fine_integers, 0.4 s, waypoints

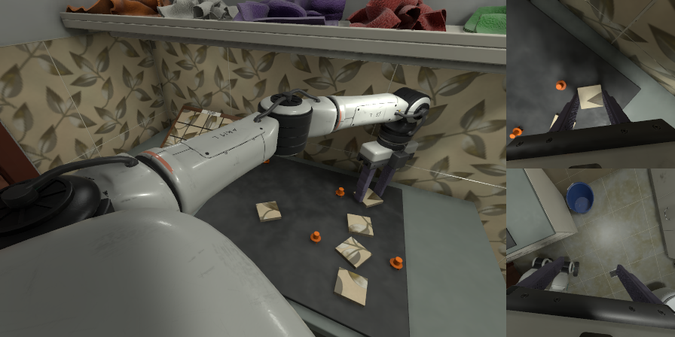R 419 -336 219, 0 0 -100, 0 -100 0, 128. L 643 271 28, 0 0 -100, 97 -26 0, 55. Base. Head 56 38. Camera 118 72 476, 44 65 -61, 83 -56 0
41922,-33604,21945,-31407,35,2,12800,64348,27123,2822,-24917,-19127,4,5531,0,0,0,9780,6625

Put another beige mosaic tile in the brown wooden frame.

41935,-33598,21942,-31408,34,4,12800,63255,27765,5697,-25323,-18589,-11,4741,-8,0,0,9778,6626
